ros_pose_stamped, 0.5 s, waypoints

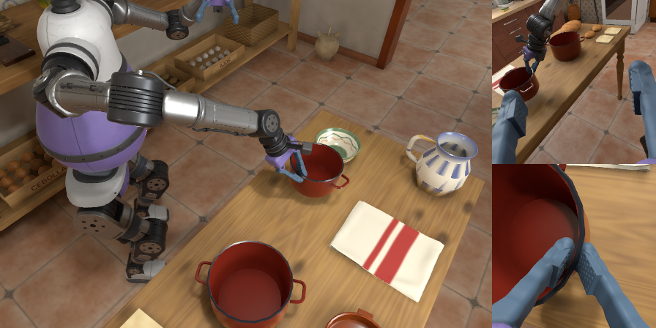R 637 -398 130, 52 -13 -84, -68 -65 -32, 3. L 453 60 377, -10 -97 -21, -99 9 5, 100. Camera 412 -1015 868, 8 67 -73, 99 -12 0
right_pose: {position: {x: 0.6375, y: -0.3982, z: 0.1305}, orientation: {x: -0.867, y: 0.413, z: -0.273, w: 0.057}}
right_gripper: {position: 0.0031}
left_pose: {position: {x: 0.4534, y: 0.0602, z: 0.3770}, orientation: {x: 0.536, y: -0.564, z: 0.409, w: 0.477}}
left_gripper: {position: 0.1000}

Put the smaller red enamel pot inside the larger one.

right_pose: {position: {x: 0.5209, y: -0.5316, z: 0.2164}, orientation: {x: -0.797, y: 0.533, z: -0.283, w: 0.020}}
right_gripper: {position: 0.0004}
left_pose: {position: {x: 0.4530, y: 0.0604, z: 0.3771}, orientation: {x: 0.535, y: -0.564, z: 0.410, w: 0.477}}
